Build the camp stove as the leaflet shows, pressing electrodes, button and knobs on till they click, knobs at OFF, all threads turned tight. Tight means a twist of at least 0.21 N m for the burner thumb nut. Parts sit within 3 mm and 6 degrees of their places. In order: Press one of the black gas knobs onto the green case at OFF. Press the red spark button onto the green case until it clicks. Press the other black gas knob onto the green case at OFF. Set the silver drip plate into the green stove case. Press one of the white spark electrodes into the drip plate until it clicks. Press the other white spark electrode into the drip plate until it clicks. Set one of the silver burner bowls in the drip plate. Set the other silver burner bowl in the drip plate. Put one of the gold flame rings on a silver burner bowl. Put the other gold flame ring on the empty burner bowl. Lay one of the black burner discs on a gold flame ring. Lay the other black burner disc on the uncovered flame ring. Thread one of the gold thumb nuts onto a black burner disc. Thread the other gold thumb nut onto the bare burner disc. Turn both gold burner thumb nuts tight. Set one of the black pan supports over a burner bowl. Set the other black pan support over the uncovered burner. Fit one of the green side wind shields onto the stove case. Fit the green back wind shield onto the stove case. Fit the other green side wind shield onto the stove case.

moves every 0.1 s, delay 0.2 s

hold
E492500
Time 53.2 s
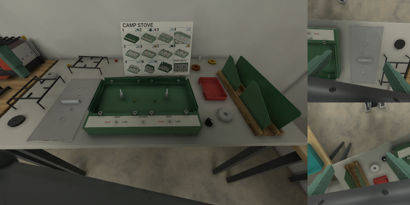C549 R586535274500600499401500517110e628497212 L402545319500600499401500517110e363504254 E510548

E475501
E459502
E459503
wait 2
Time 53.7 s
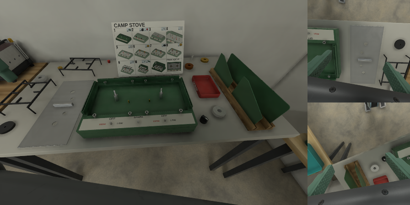C549 R582535282500600499400500509110e630497223 L395545310500600499400500509110e362504243 E505549

hold
hold
hold
hold
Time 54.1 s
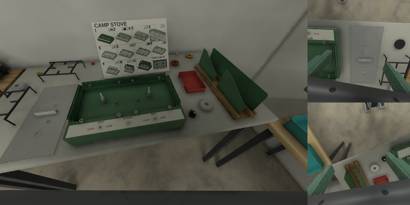C549 R577535289500600499400500500110e630497235 L389544301500600499400500500110e362503230 E500549

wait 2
L499500499
L497501499
L495502498500499500500
L494502496500498499500e498503494
L493503495e498503492
L491504495501498499500e497505491
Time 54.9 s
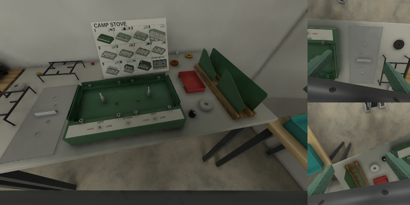C549 R577535289500600499400500500110e630497235 L387545300500600499400500498110e361504230 E500549

L490505494e495508490
L489506493501498499500e495510490
L488507492500498499500e495511490
L489509492500498498500e495512490
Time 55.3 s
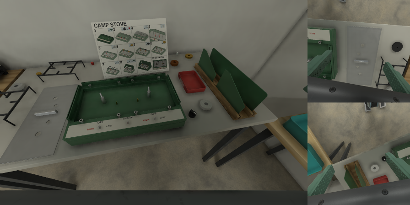C549 R577535289500600499400500500110e630497235 L383547297502600501400502496110e360507226 E500549

L490510493500498498500e494513490
L490512493500499498500e494516491
L491513493500500498500e494517491
L493514494500500497500e494518492
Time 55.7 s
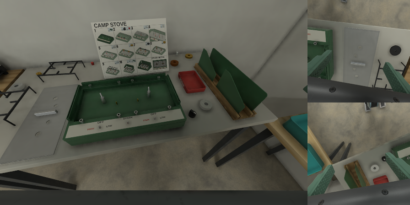C549 R577535289500600499400500500110e630497235 L379551294505600501400505493110e357513221 E500549

L495514495501500497500e495518494
L497516496500501497500e495520496
L500517498500502497500e495521500
L502516500500503498500e495521501
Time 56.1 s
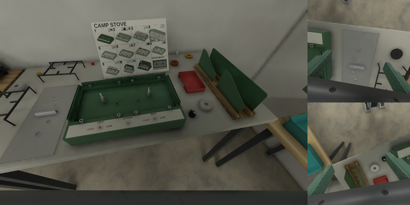C549 R577535289500600499400500500110e630497235 L376557292509600502401509494110e355520218 E500549

L504516501500504498500e496520504
L506516503500505498500e497518506
L508515504500506498500e497519508
L509513505500506499500e498516511
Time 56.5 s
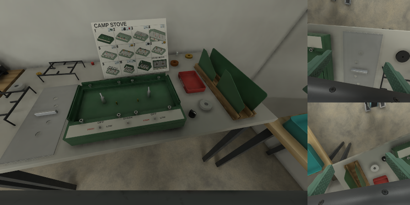C549 R577535289500600499400500500110e630497235 L377565292513599501401513499110e353529218 E500549

L510511507500506500500e498514512
L511511507500507500500e498513514
L512509507500507500500e499510513
L512507507501507501500e499507513
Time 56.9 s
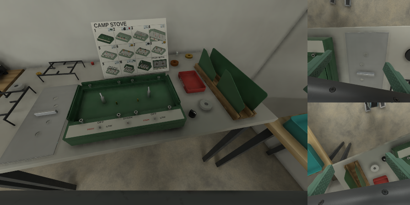C549 R577535289500600499400500500110e630497235 L381570294514599500401514508110e352536223 E500549

L512506508501507502500
L511505508501507502500
L510504507500507503500
Re500500500 L510502507500507503500e501500514
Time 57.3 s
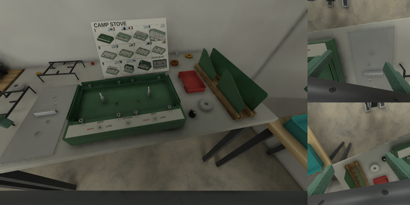C549 R577535289500600499400500500110e630497235 L387573298512599499403512519110e352540228 E500549

L509501507501506503500e502497512
L509500507501506504500e502497513
L507500505501505504500e501498511
L505500504500505503500e501497509
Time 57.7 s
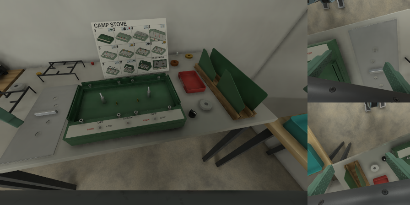C549 R577535289500600499400500500110e630497235 L391574301507600499405507529110e353541234 E500549

L504499504501504503500e501496508
L504500504501503502500e501497507
Re499501500 L503500503500503502500e501497505
L502499502500502502500
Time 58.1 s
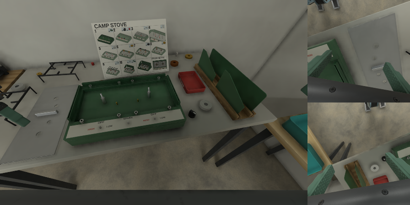C549 R577536290500600499400500500110e630498235 L393575303502600500406502535110e353541239 E500549

L502498501
hold
L500500500500501500500
hold
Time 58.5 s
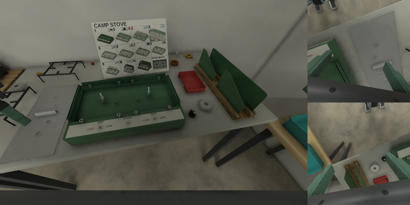C549 R577535289500600499400500500110e630497235 L394573304500600500407500537110e354539240 E500549

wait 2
R501500500
R503500500500502500500
R505500500501504500500
R508501500501505500500
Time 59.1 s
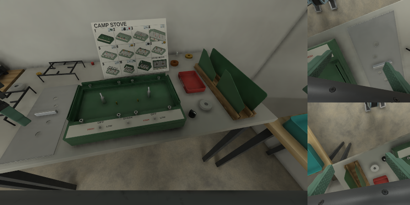C549 R577535289500600499400500500110e630497235 L394573304500600500407500538110e354539241 E500549

R511502500501506500500e503504492
R513502500501509500500e503503489
R515502499501510501500e505506488
R517502499501511501500e506508488
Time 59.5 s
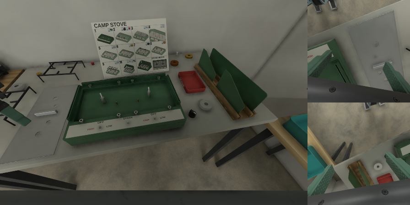C549 R581536289500600500400500507110e632499233 L394573303500600500407500538110e354539240 E500549

R519504499502513501500e506509487
R520505499502514501500e507511486
R521507498501514502500e507513487
R522509498501515502500e508515487
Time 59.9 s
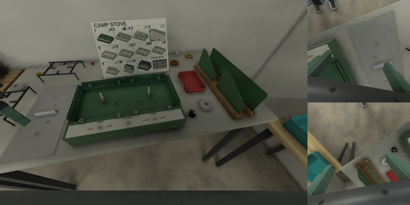C549 R588537289499600503403498525110e634502227 L394573303500600500407500538110e354539240 E500549

R521510497501516502500e508516488
R521511497500516503500e507517489
R520514498500516503500e507519490
R518515499500516503500e507520492
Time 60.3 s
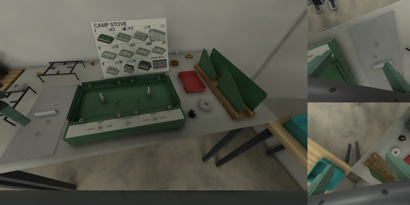C549 R597540288496600505411494546110e638509222 L394573304500600500407500538110e354539240 E500549

R516516500499516503500e507521494
R514518501499515504500
R511519502499514504500e506523498
R509519503498513503500e505520502
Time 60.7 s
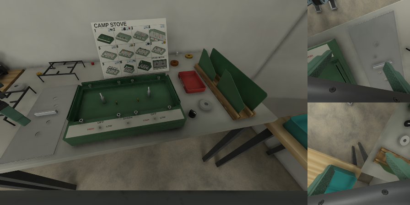C549 R606546288492600506426490566110e641518218 L394573303500600500407500538110e354539240 E500549

R506520504497512502500e505521505
R504520505498512502500e504521507
R501519507498511502500e504521508
R499518508498510501500e503519511
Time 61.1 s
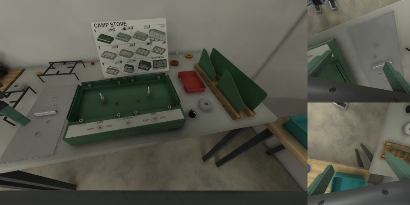C549 R610555289488599505442489580110e643527219 L394573303500600500407500538110e354539240 E500549

R498518509497509500500e502516513
R496515509497508500500e502513514
R495513510498507499500e500510514
R495512510498507498500e500509515
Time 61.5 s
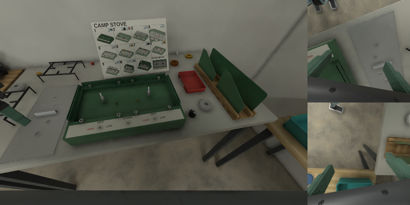C549 R610563292487599504455491589110e644536223 L394573303500600500407500538110e354539240 E500549

R494512509498506498500e499508515
R494509510498506498500e499507515
R494508509498505497500
R495507509499505497500
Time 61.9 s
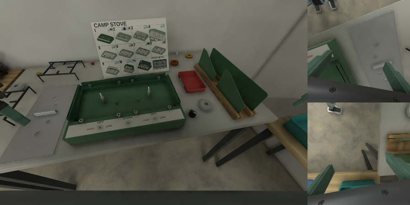C549 R608569296489599502465494593110e644540229 L394573303500600500407500538110e354539240 E500549

R495506508499504496500
R496504507500504496500e499502512
R497503506500503497500
R498501505500503497500
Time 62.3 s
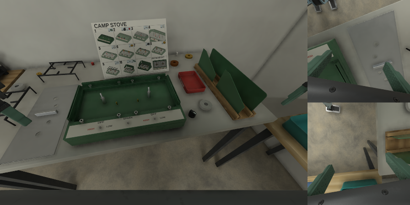C549 R605572300494600500472498596110e644544237 L394574304500600500407500538110e354539241 E500549

R498502504500503497500e499497507
R498501504500502498500
R499500503500501499500
R499501501500501499500
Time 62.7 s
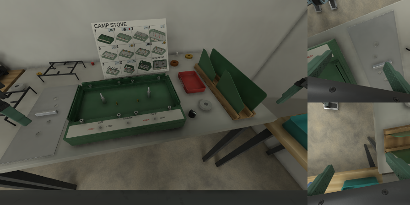C549 R604574303499600500476500597110e643544241 L394574304500600500407500538110e354539241 E500549

Re501495500
R500500500e501488497 Le499501500
R500499500500500500500
hold
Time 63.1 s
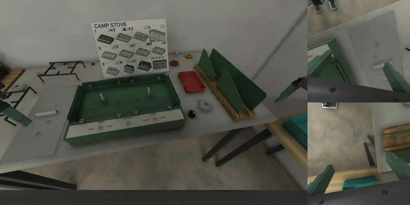C549 R604574303500600500478500598110e643543242 L394574304500600500407500538110e354539241 E500549

R500502500
hold
R500500500500500500460 L500500500500499500460
R492502504500504500460 L495503504501493501460
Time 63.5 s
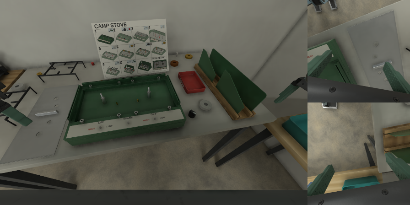C549 R604574304500600500478500598110e643541241 L394574304500600500407500538110e354539241 E500549

R482505509500509500460 L489506509503485503460
R470509516500515500460e493499528 L480511514505473504460
R459512522501521500460 L473514519508464505460e498504496
R453513525501524500462 L469515522510460505500e498502496
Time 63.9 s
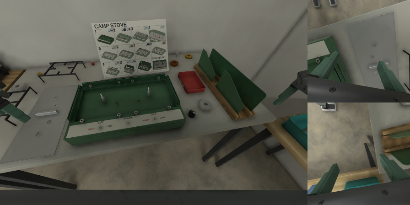C549 R600575305500600500484500599080e642541245 L391575306498600502404498527076e353540241 E500549

R452514525501525500500 L469514523512459504500e499501497
R452516525500526500500 L469516522513459502500e499503497
R451514526501526501500 L470514521514461501500
R451515525501525500500 L476512517511469501500
